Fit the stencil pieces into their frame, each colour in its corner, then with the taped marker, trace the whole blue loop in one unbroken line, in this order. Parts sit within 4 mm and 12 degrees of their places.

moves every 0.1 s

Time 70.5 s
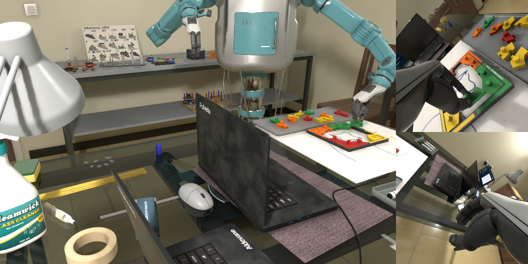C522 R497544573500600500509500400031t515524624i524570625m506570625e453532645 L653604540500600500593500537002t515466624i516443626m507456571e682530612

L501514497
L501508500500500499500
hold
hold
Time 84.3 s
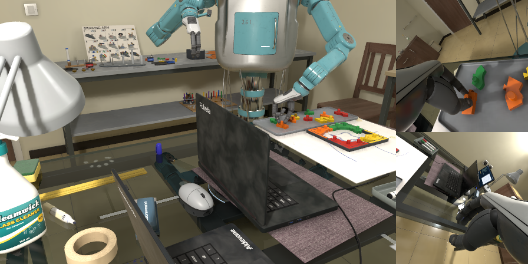C522 R497544573500600500509500400031t515524624i524570625m506570625e453532645 L583609555500600500597500474002t515467624i516443625m507456572e649541597

L500493500
L500486500
L502482498500499500500
L504482497500496500500
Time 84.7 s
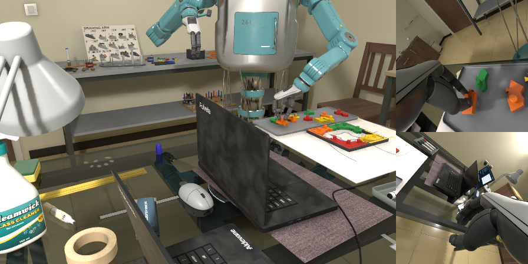C522 R497544573500600500509500400031t515524624i524570625m506570625e453532645 L583605555500600500597500474002t515467624i516443625m507456572e651540597

L509487492500486500500
L514493488500475500500
L517498486500467500500m500500499
L518499485500463500500
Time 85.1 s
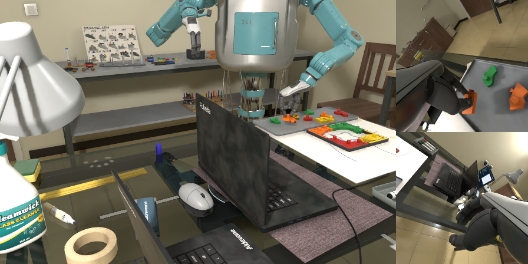C522 R497544573500600500509500400031t515524624i524570625m506570625e453532645 L589601550501600500600499506002t515467624i516443625m507456571e660539600

L517499486500462500500
L516500487500462500500
L515500487499461501500
L514500488499461501500
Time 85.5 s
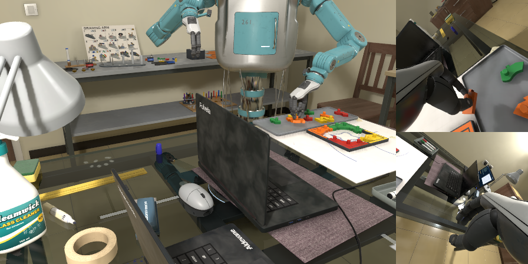C522 R497544573500600500509500400031t515524624i524570625m506570625e453532645 L595601545501600500585499552002t515467624i516443625m507456571e666542608

L514500488500461500500
L514500488500461499500
L513500488500460499500
L513501489500460500500
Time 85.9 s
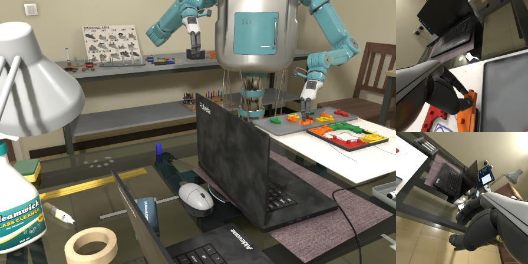C522 R497544573500600500509500400031t515524624i524570625m506570625e453532645 L602600539500600500537500593002t515467624i516443625m507456571e662548614

L513501489500461500500
L514501489500461499500
L514501488500461499500
L514501488500461499500
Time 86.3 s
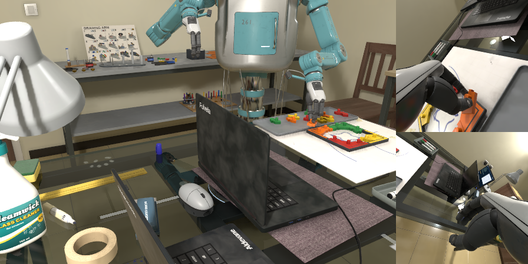C522 R497544573500600500509500400031t515524624i524570625m506570625e453532645 L608600534500600500481500598002t515467624i516443625m507456571e650554616

L515500488500460499500
L515501487501460499500
L516501486501461499500e467493479
L517503486500463499500e470488476
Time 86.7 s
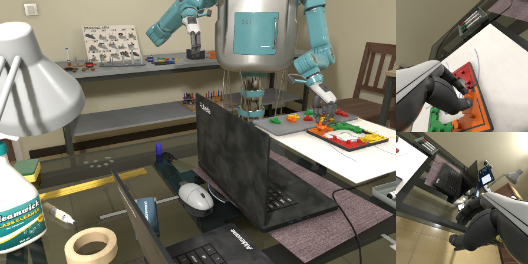C522 R497544573500600500509500400031t515524624i524570625m506570625e453532645 L614601529500600500436500577002t515467624i516443625m507456571e636554610

L515506487500469499500e475487477
L512509489500477500500
L507512494501487500500
L503513497
